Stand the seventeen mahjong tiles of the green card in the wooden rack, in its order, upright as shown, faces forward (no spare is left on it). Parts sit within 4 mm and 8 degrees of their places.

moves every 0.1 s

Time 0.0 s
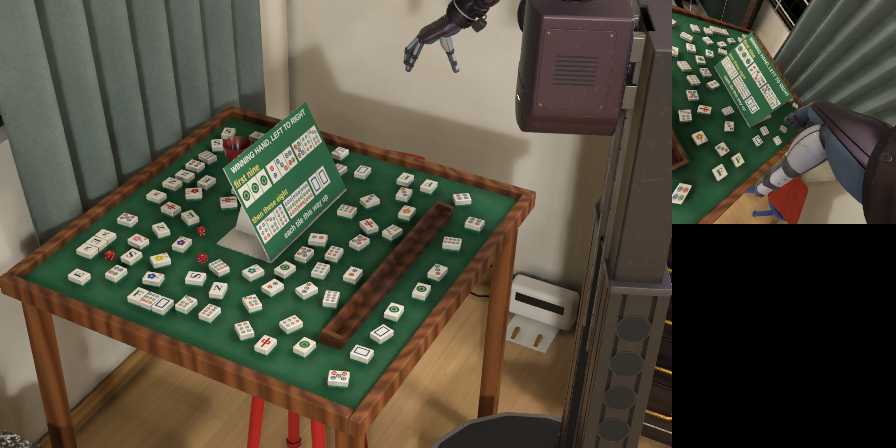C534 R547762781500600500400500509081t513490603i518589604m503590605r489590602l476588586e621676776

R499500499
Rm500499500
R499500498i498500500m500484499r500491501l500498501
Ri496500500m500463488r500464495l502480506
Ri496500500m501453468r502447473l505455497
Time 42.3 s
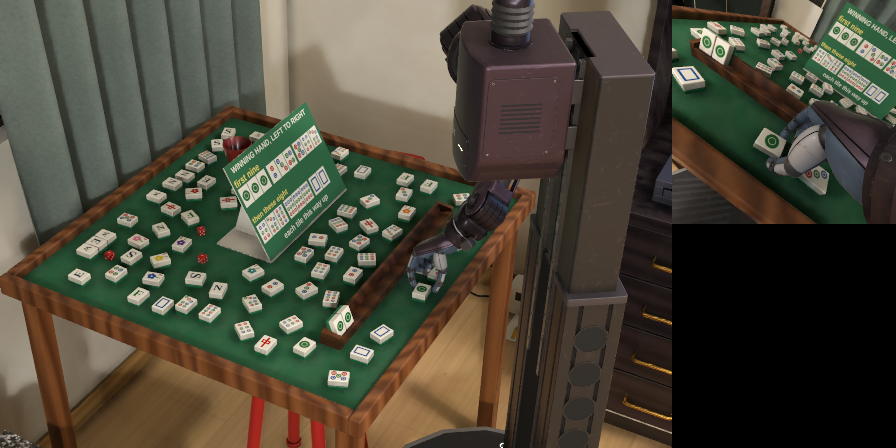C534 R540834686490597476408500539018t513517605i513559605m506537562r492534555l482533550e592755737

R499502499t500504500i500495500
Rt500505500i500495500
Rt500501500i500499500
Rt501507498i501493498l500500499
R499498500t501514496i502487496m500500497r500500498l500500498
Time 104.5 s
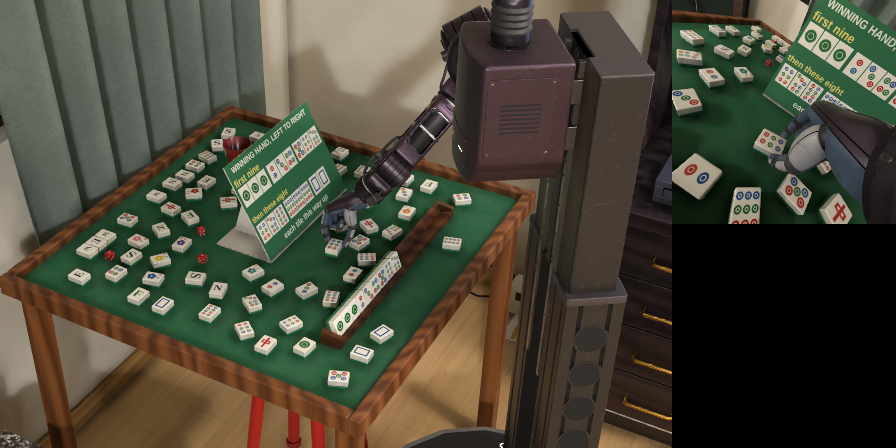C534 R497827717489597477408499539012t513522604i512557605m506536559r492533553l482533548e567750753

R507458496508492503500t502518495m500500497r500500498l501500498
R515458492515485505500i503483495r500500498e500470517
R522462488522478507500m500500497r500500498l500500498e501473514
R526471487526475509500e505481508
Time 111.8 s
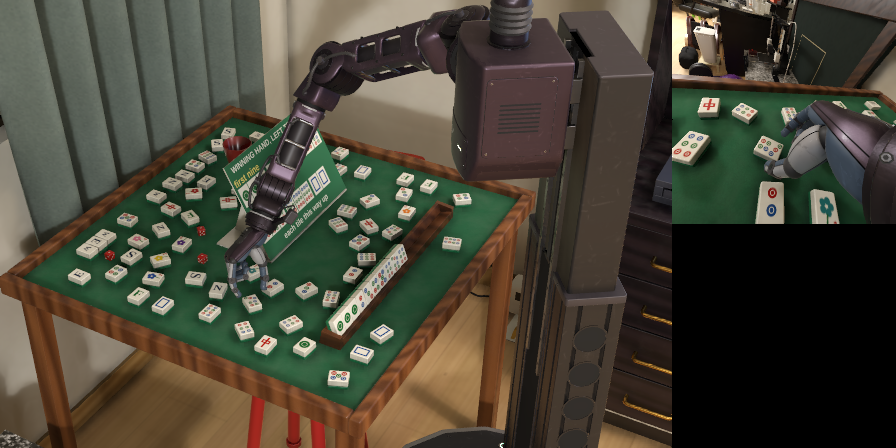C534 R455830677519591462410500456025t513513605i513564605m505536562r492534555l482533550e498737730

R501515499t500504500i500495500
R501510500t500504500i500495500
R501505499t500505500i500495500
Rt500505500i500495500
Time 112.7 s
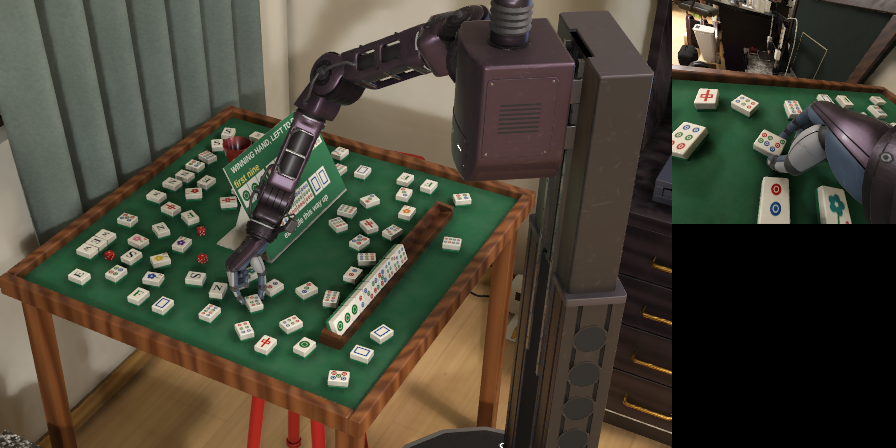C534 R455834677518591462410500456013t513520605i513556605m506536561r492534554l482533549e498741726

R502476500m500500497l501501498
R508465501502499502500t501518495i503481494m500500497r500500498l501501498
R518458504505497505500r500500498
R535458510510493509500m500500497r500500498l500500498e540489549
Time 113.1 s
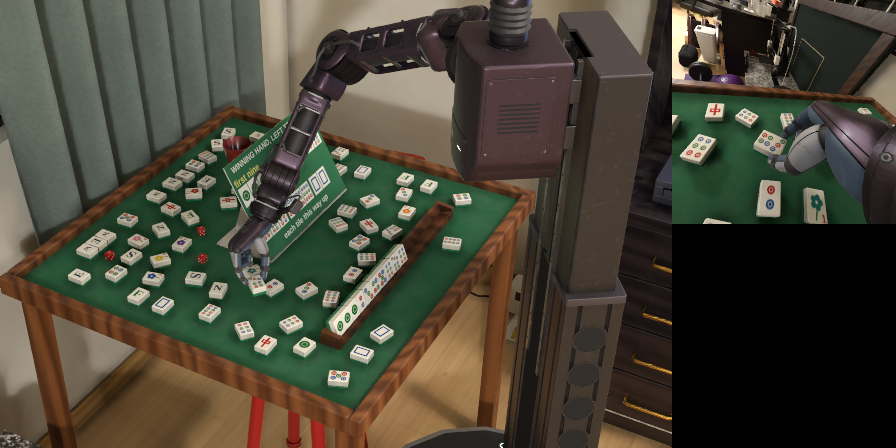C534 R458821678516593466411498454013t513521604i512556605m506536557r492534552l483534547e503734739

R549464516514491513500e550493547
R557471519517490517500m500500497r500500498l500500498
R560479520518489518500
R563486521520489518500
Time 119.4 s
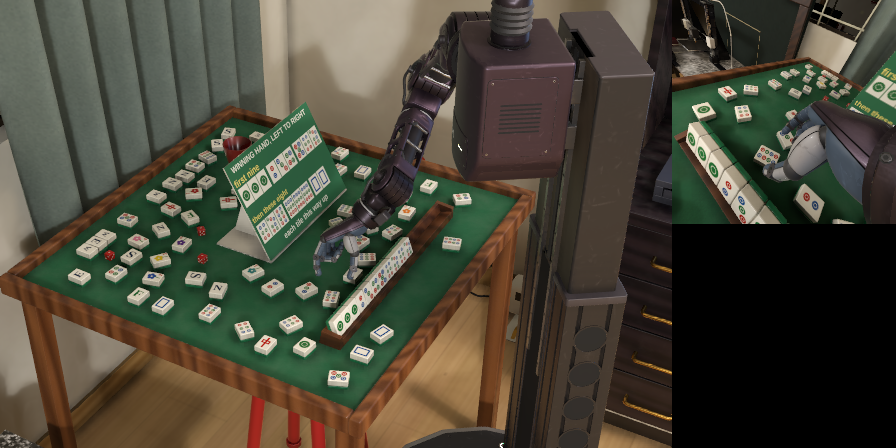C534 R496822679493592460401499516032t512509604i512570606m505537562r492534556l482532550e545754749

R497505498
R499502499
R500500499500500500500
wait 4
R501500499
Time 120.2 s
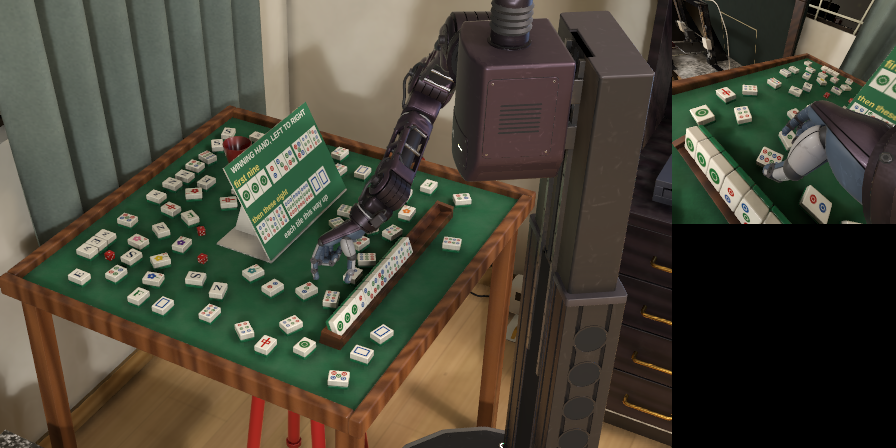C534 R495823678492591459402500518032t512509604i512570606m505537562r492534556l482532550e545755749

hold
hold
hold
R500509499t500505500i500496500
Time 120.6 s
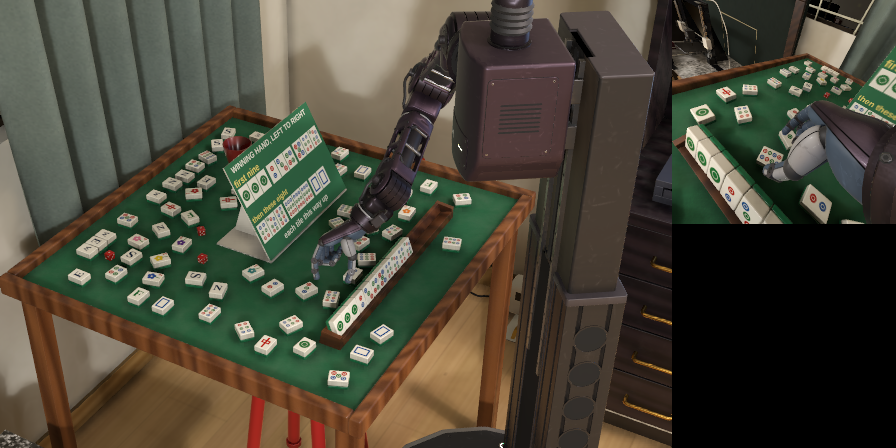C534 R495823678492591459402500518032t512509604i512570606m505537562r492534556l482532550e545755749

R501518499
R501522500t500505500i500495500
R500521499t500504500i500495500
R500516499t500504500i500494500e499506494
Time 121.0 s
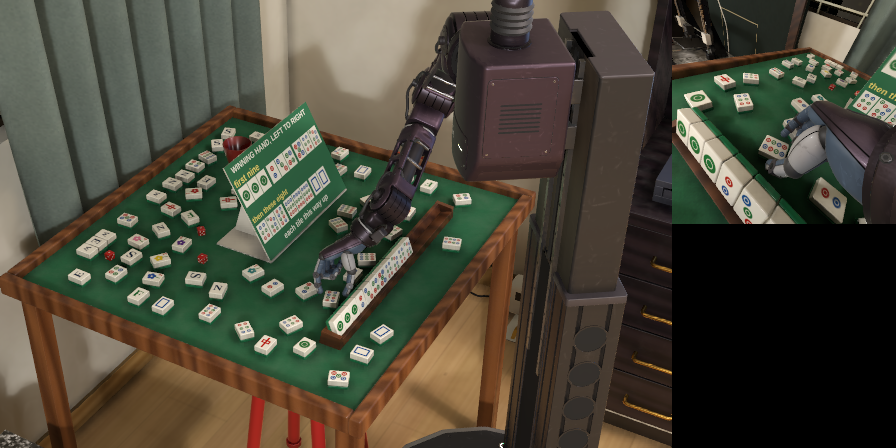C534 R495832678492591458402500518023t513515605i512563606m505537562r492534556l482532550e547759745

R500510499t500504500i500494500
R499505500t500504500i500494500
Rt500504500i500494500
R500500499t500504500i500494500
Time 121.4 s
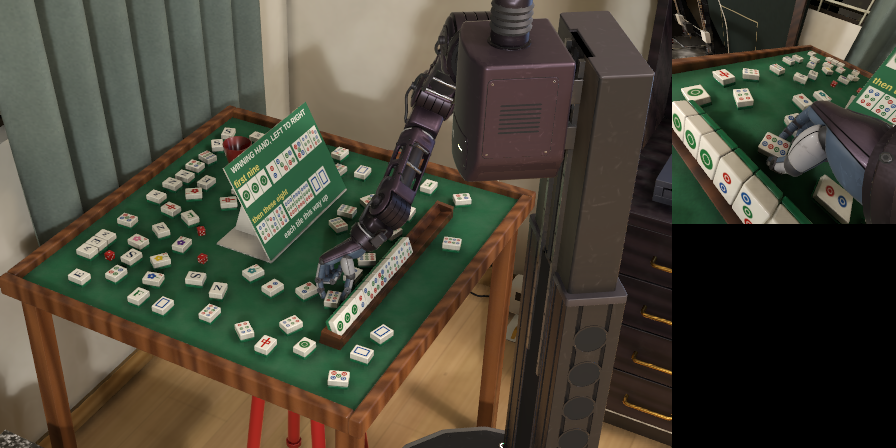C534 R495834679492591459402500518016t513519605i512557606m506537562r492534556l482532550e547760744

R500500499t500500499i500498500
Rt500507499i501492498m500500499r499500499
R500498499t501514496i502486495m500500497r500500498l500500498
R500489499t502519495i503482494r500500497
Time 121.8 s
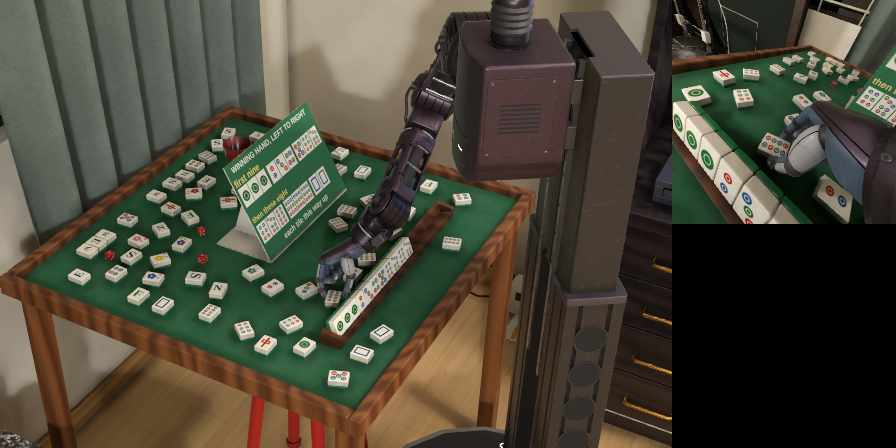C534 R495833678492591459402500518014t513519604i513555605m506537560r492534554l482533549e547760744

R500477500m500500497l501500498
R503466502503497502500t502519495m500500497r500500498l501500498
R508459505507494503500r500500498
R519459512513488506500i503482494m500500497r500500498l500500498
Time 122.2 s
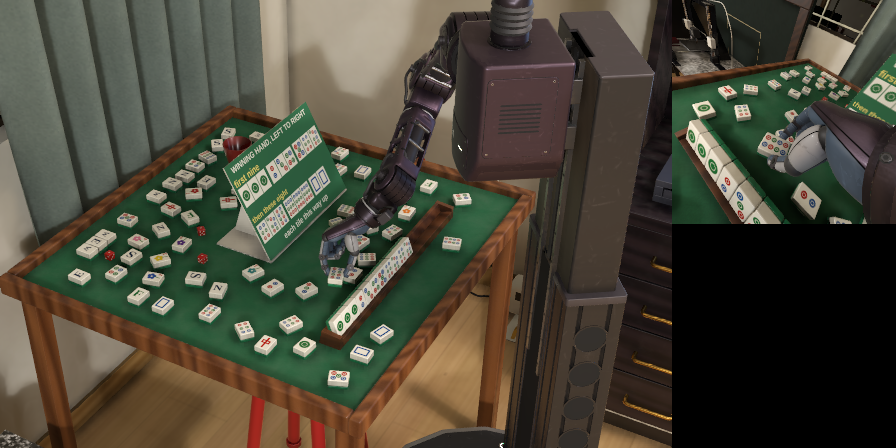C534 R497818681492593465401496512013t513520604i513555605m506537557r492533552l483533546e546753750

R528462519520482509500
R534471523524478511500m500500498r500500498l500500498e506466522
R536480524526477512500m500500498r500500498e507469519
R536488524526477512500
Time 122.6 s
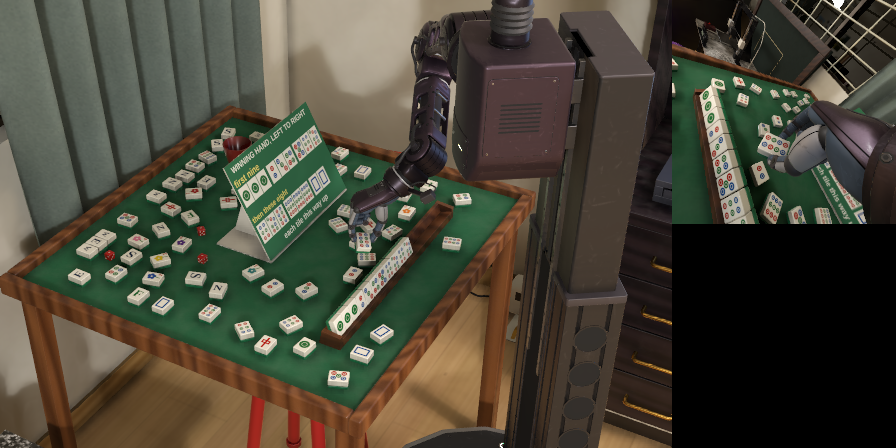C534 R511807692482598495405481477013t513520604i513555605m506537554r492533549l483533544e548740759

R536493525526477512500
R536498525526477511500m500501499r499501499l500501499
R536502525526477511500
R536507525526478511500
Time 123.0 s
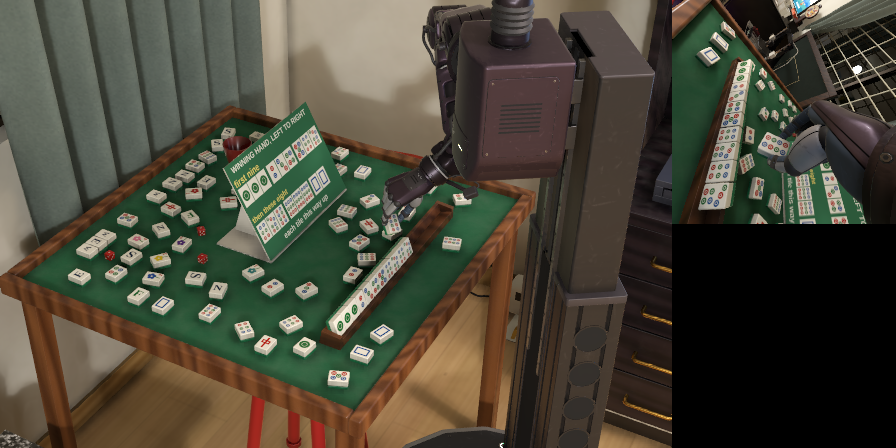C534 R526807704462590522422482440014t513520604i513555605m506538553r491534548l482534544e553732763

R536512525525478511500
R534517524523479511500r500501499l500501499
R530522521521481510500
R523525516517486507500
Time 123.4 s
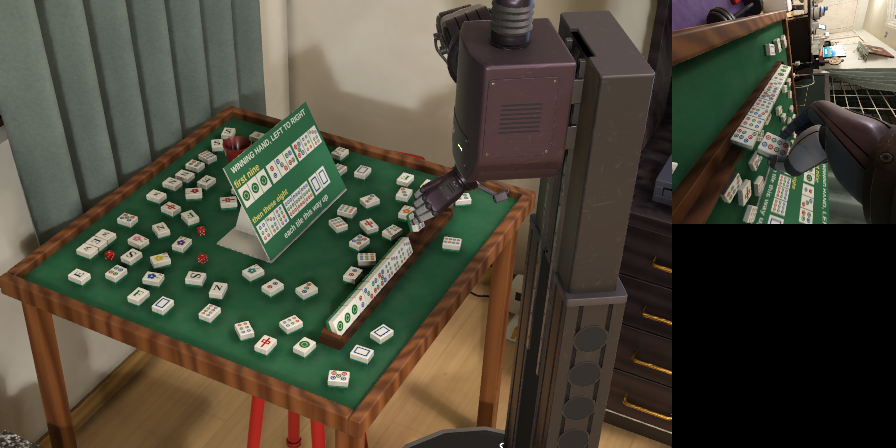C534 R539814715440573534446495416014t513520604i513555605m506538553r491535548l482534543e559733763

R514525510511491504500
R507520505506495502500
R502514501
R500507500
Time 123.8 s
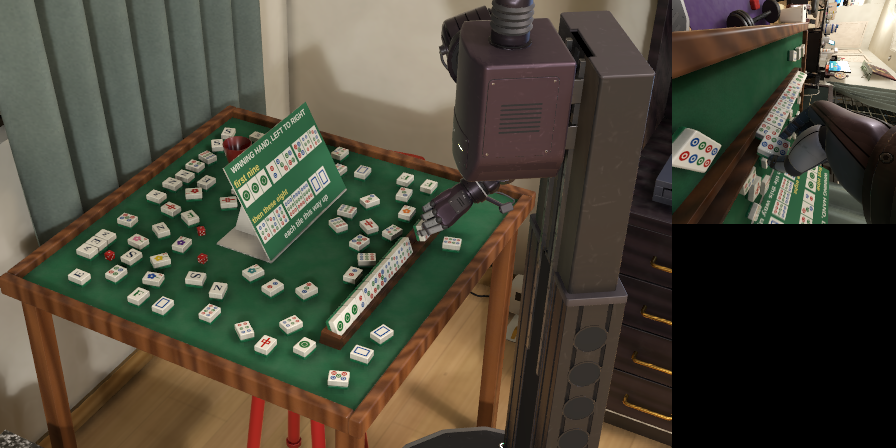C534 R542822717436568535452500412014t513520604i513555605m506538553r491535547l482535543e561738760

R499503499
hold
R499500499
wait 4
R499499499
hold
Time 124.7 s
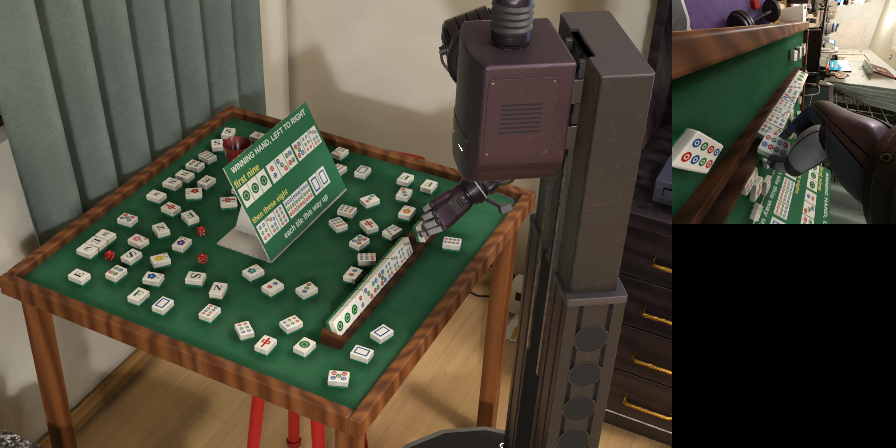C534 R542822717436568535451500413014t513520604i513555605m506538553r492535547l482535543e561738760

hold
R499500499
hold
R499501499
R496507499
R493512498
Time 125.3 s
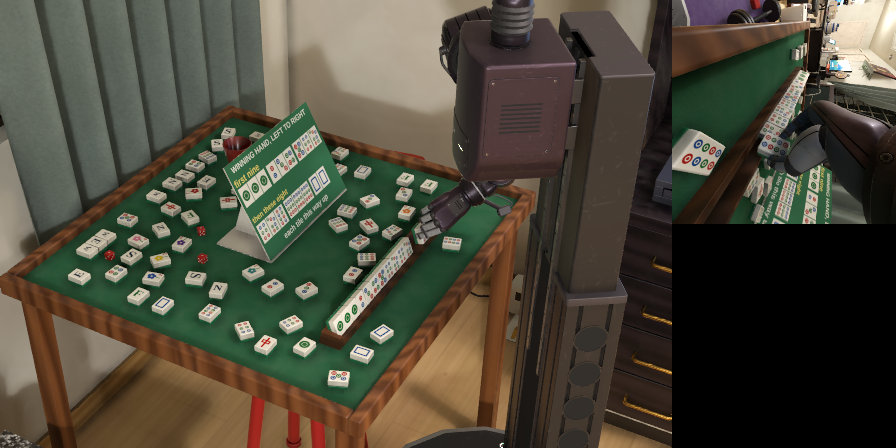C534 R541824717436568535451500413014t513520604i513555605m506538553r491535547l482535543e561739760

R494512498
R496509499
R497505498t503518495r500501499l500501500
R497502497
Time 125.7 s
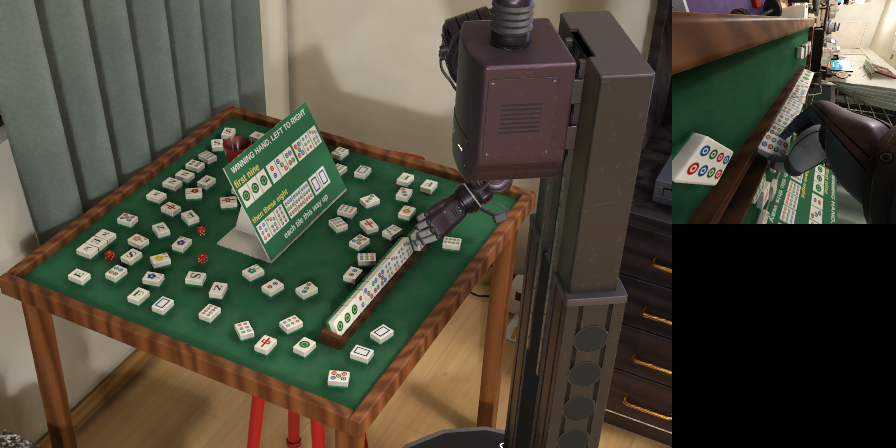C534 R539827716436568535451500413014t513520604i513555605m506538553r492535547l482535543e561742758

hold
hold
hold
R500500499500500499500t501510498i501491498
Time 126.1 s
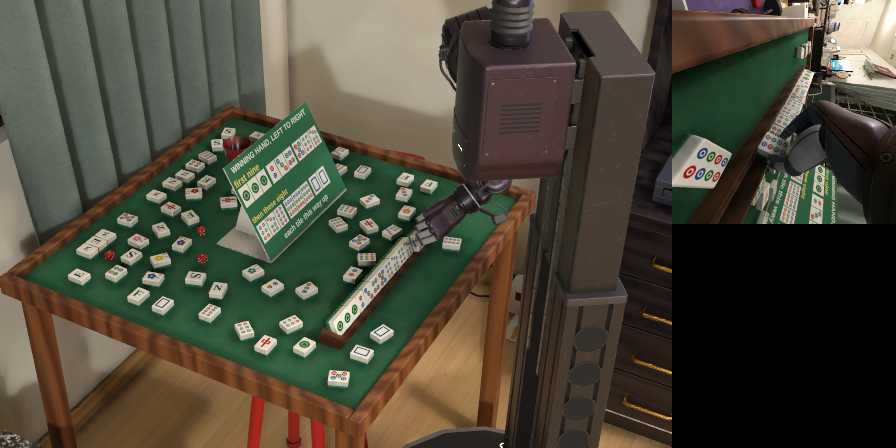C534 R539827716436568535451500413014t514520604i513555605m506538553r492536547l482535543e561742758

R500500499499500498500t499500500i500499500
R499499499498500497500t500498500i500502500
R500498499498500496500t500496500i500504500
R503494497499500497500t500490500i500512500m500499502r500500501l500500501
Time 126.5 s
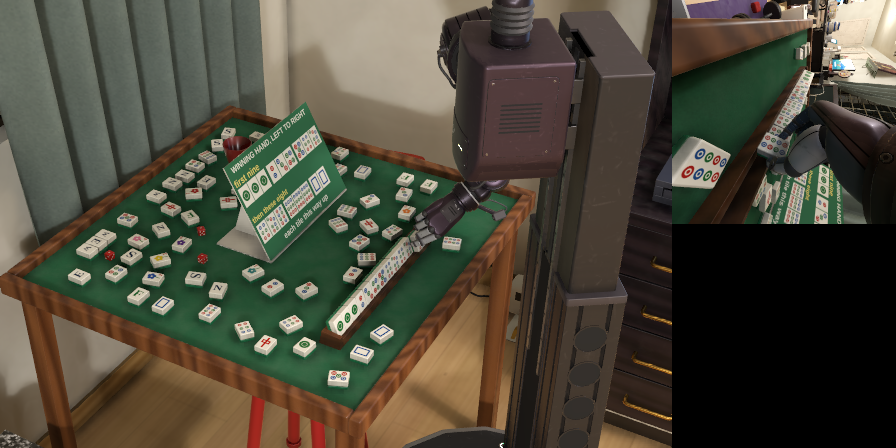C534 R539827716439572534451500413019t513517604i513559606m506538553r492536547l482536543e560741759

R505487497499500497500t500489500i500513500m500499505r500498505l501498503
R500475505500500492500t500494500i500509499r500499504l501498505
R491466517501501485500m500500505l500499502
R480468533500505476500m500500505r500500502l500498503
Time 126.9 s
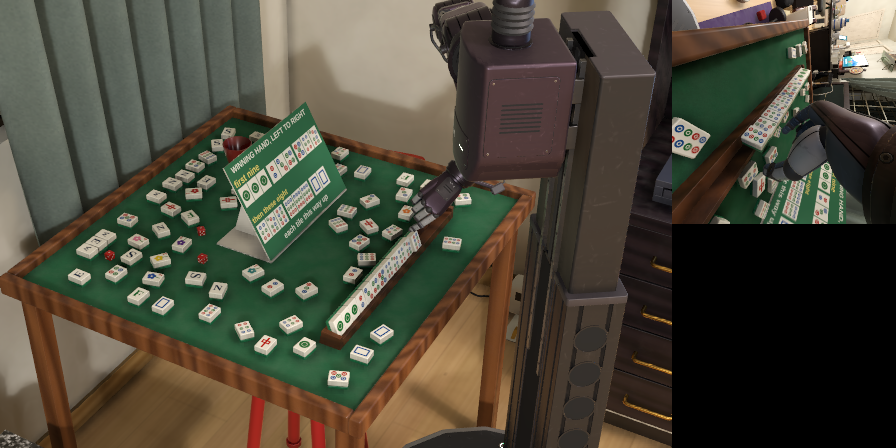C534 R539816721453581535451508413032t513509604i513570605m506537559r492534551l482534546e556729764

R473476543498510470500
R469484543493515468500r500500502l501499502
R468491537488520471500r500500502
R464496528483522476500l500500501
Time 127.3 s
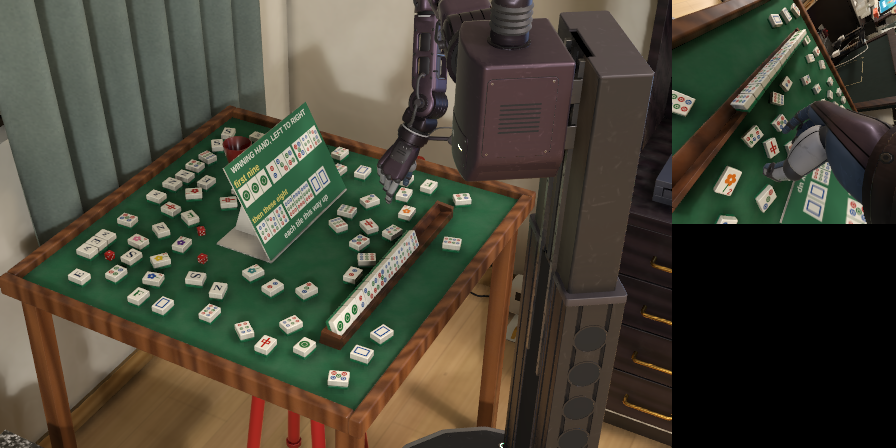C534 R527811738500596529439523424032t513509604i513570605m506537562r492534554l482532549e546703768

R461500519480523480500r500500502l500500501
R467503510482518486500
R474504504485513492500l500501501
R475506500485511495500
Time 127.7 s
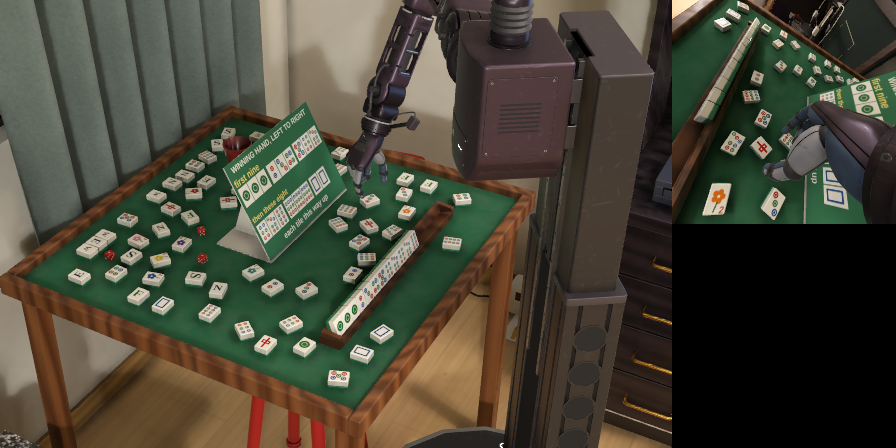C534 R514812742522598501425517436032t513509604i513570605m506537562r492534555l482532550e547704768

R468510499481512496500
R463515499479512497500
R466518498481510499500
R475519498485508500500e484536490
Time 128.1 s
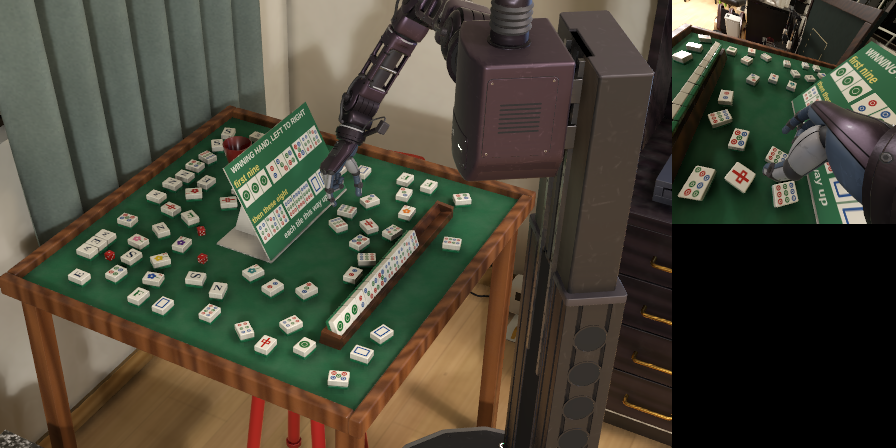C534 R500819740523592470416504446032t513509604i513570605m506537562r492534555l482533550e542719766

R486516499491505501500
R493511499496502501500
R499506499
hold
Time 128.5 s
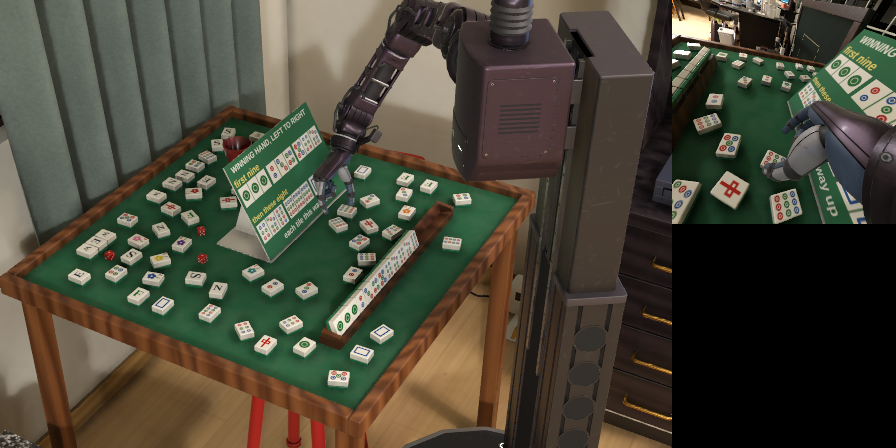C534 R497823740522591464414500448032t513509604i513570605m506537562r492534555l482533550e539727763

hold
R500500500
hold
R500500499
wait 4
R501499499
hold
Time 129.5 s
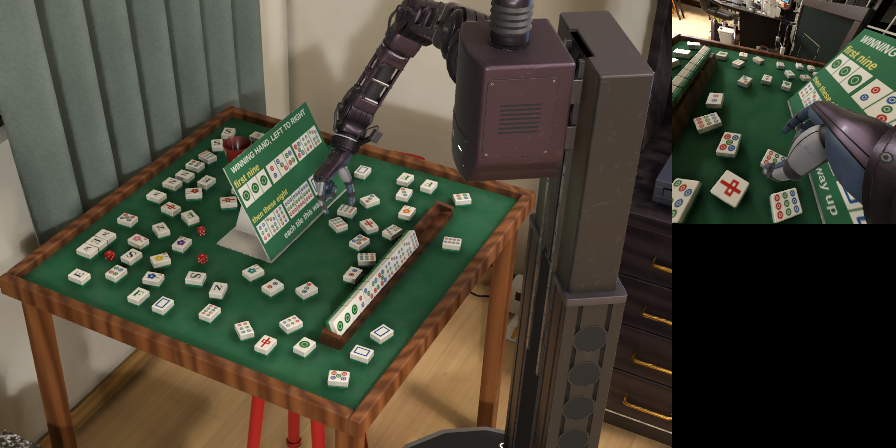C534 R498823740522591464414500448032t513509604i513570605m506537562r492534555l482533550e539727763

hold
R501509499t500502500i500497500
R501518499t500505500i500494500
R500522499
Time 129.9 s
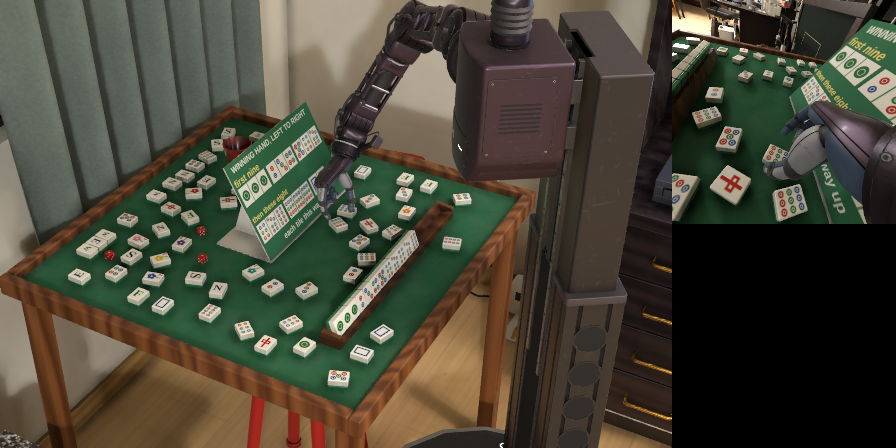C534 R498828740522591464414500448027t513512605i513566605m506537562r492534555l482533550e538730762

R499520499t500504500i500495500
R500515499t500504500i500496500
R501510499t500504500i500496500
R500505499t500504500i500496500
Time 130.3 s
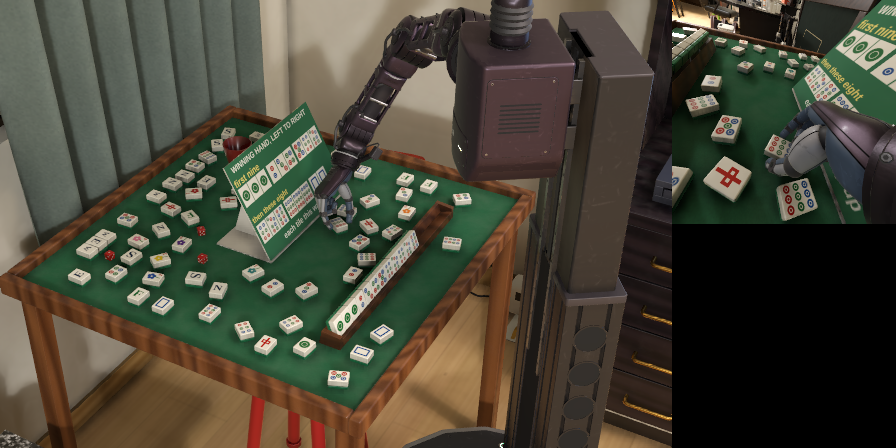C534 R498834740522591464414500448020t513516605i513561605m506537562r492534555l482533550e537737758

R500502499t500504500i500496500
Rt499504500i499496500
Rt499504500
Rt500502500i500496500
R500497499t500506499i501495499
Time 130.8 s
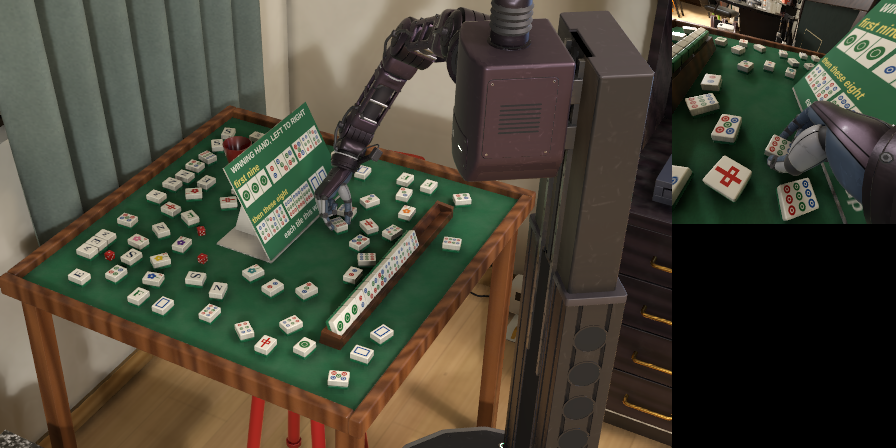C534 R498834740522591464414500448015t513519605i512558605m506537562r492534555l482533550e537738758

R500488499t501512497i502488497m500500497r500500498l500500498
R501476499t502518495i503483495l501500498
R505464498498496503500r500500498
R511457495496492508500t502518495i503482495m500500497r500500498l501500498
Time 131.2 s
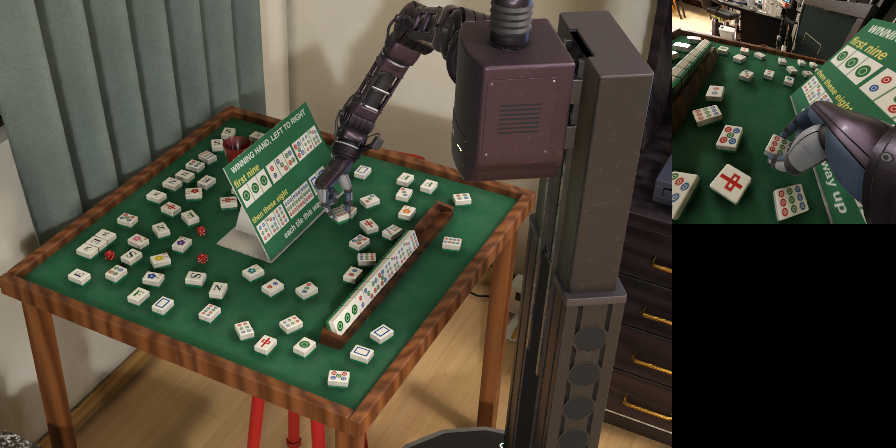C534 R498825740521591464416498447013t513521604i514556605m506537559r492534553l482533548e539729762

R522458492494487516500i502483494r500500498
R530464489492484523500m500500497r500500498l500500498
R533474488493486527500
R533482488495490529500m500500497r500500498l500500498
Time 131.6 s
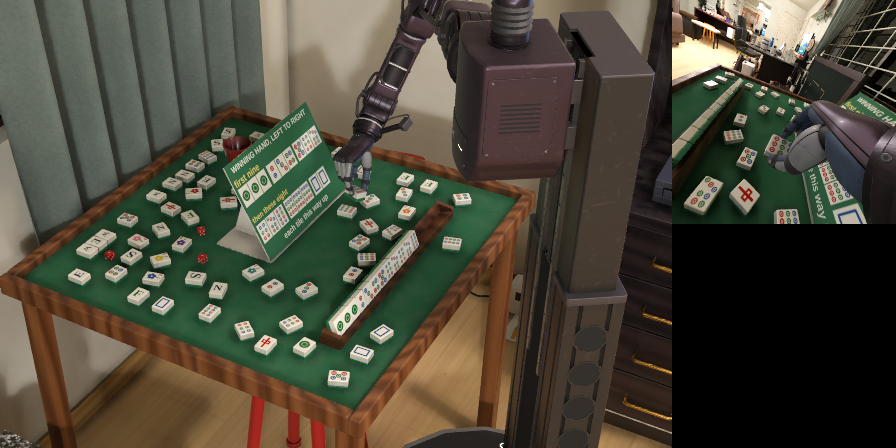C534 R509810736502591458433470433013t513521604i513556605m506537556r492534551l482533546e545717767

R532489488499495529500
R532494488503499527500
R532497488508503526500m500501498r500500498l500501498
R531499488512505525500
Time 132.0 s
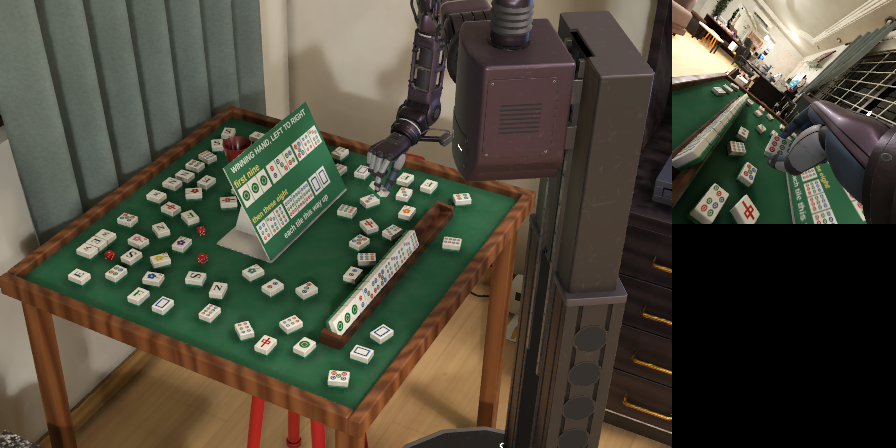C534 R522806732467586461451449429013t513521604i513556605m506537554r492534549l482533544e548715767

R531502487517507522500
R530505486521508519500
R529508485525508515500r500501499l500501500
R528512485529508512500
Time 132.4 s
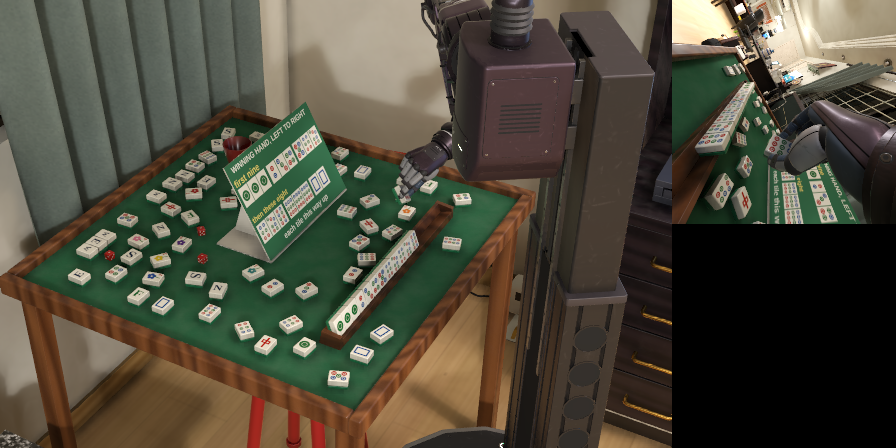C534 R534808727440579490456457421013t513521604i513556605m506538552r492534548l482534543e553720767

R526516486531506507500
R523520487530504503500
R519525489526503501500t503519495r499501499
R514527492521501499500
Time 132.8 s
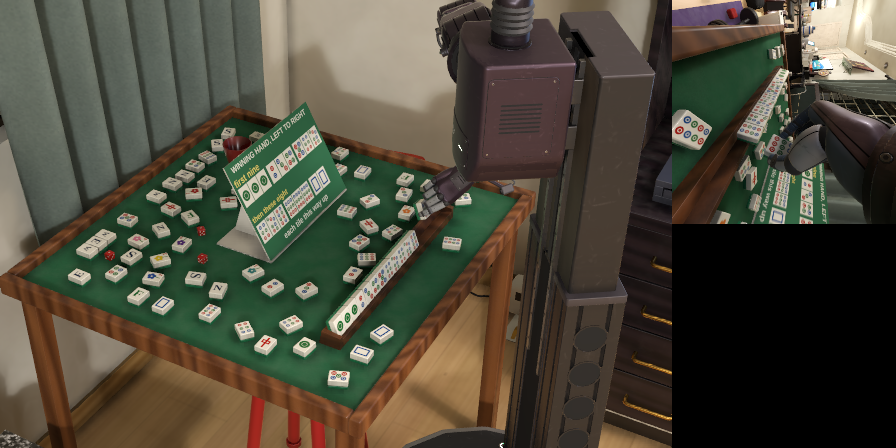C534 R544816724435571527452489413013t513521605i513556605m506538552r492535547l482535543e560731764

R507522495513500498500
R502515497506500499500
R499508499
R499503499
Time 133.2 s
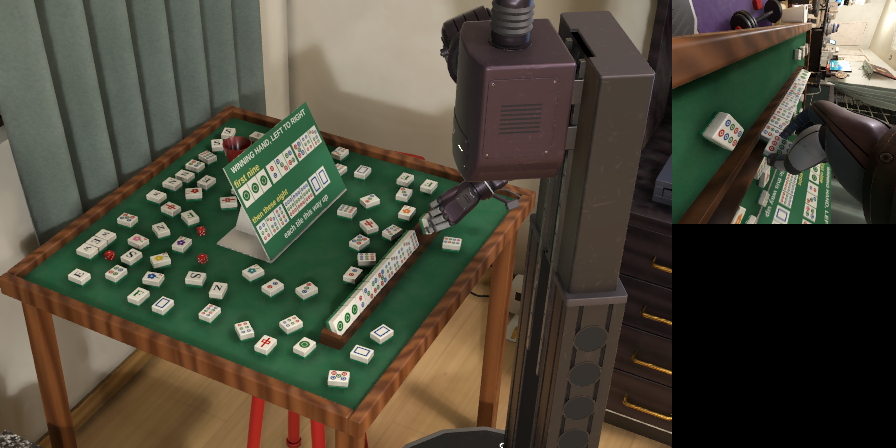C534 R546823723436568536451500413013t514521605i513556605m506538552r491536547l482535543e563737761

hold
hold
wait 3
Rt500518494
hold
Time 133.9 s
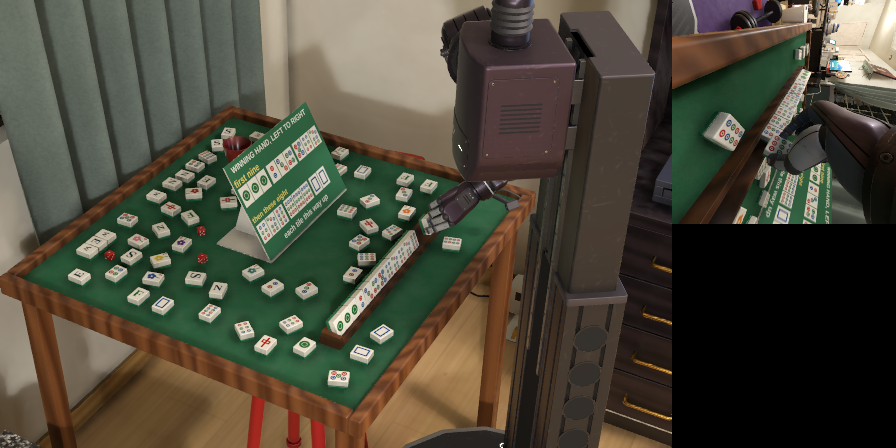C534 R546823723436568536451500413013t514521605i513556605m506538552r491536547l482535543e563737761

R498500499
hold
hold
R497506500
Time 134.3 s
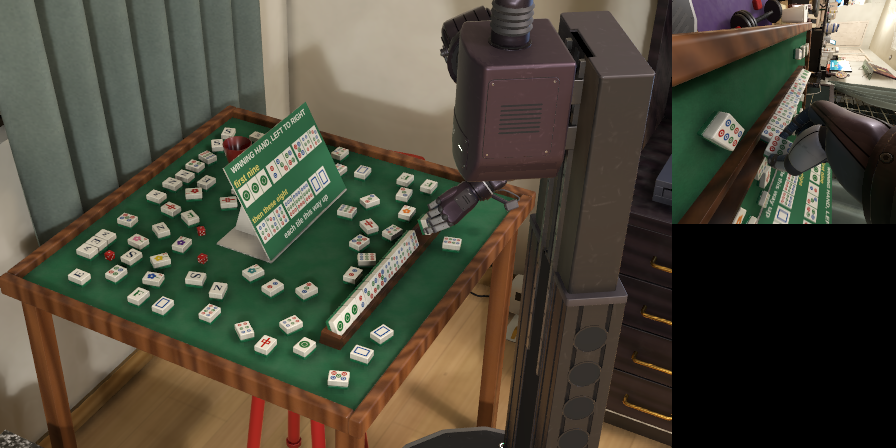C534 R546824723436568536452500413013t513521604i513556605m506538552r491536547l482535543e563737761

R494512500
R494512499
R495509498
R496505498
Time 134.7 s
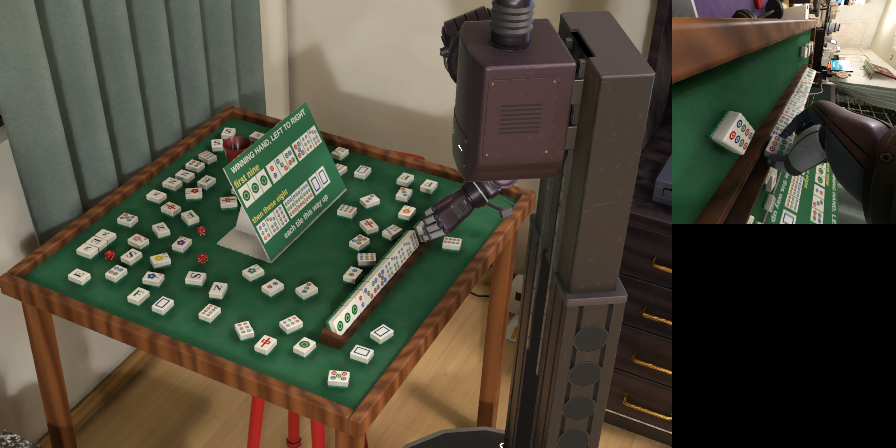C534 R543828723436568536452500413013t513521604i513556605m506538552r491536547l482535543e563740759

R498502498
R499501498
hold
hold
hold
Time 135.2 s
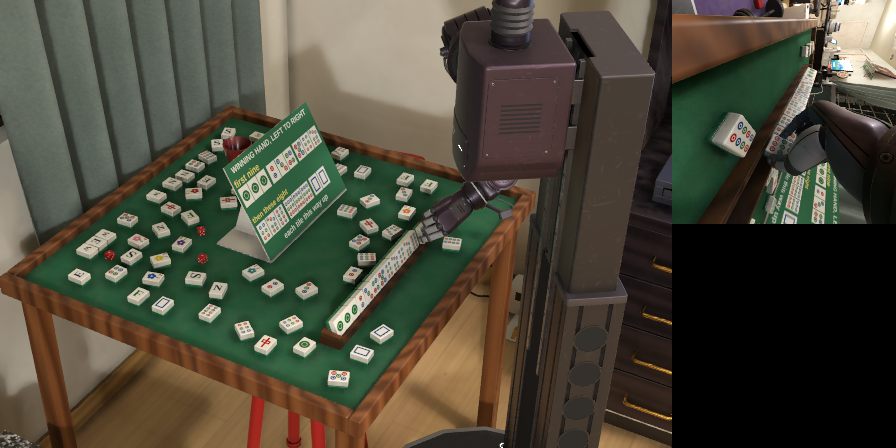C534 R543829722436568536451500413013t513521604i513556605m506538552r491536547l482535543e563741759

R499499499499500499500t501509498i501491498
R499499499499500497500t500499500i500499500
R499499499499500497500t500498500i500502500
R500498499498500497500t500496500i500504500
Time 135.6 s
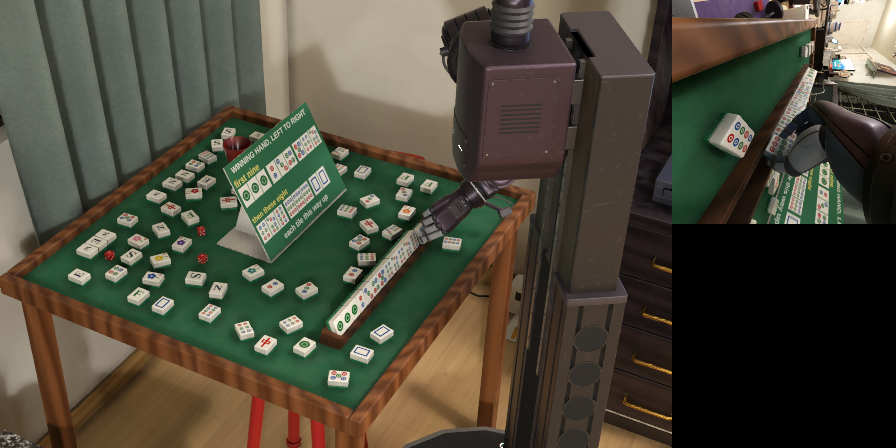C534 R543829722438571534451500413017t513519604i513558605m506538552r491536547l482535543e563740760

R504493497498500497500t500490500i500511500m500499502r500500501l500500501
R506487496498500498500t500490500i500511500m500499505r500499505l500499503
R499476502492498501500r500499504
R488467510484496504500t500497500m500500505l501499504
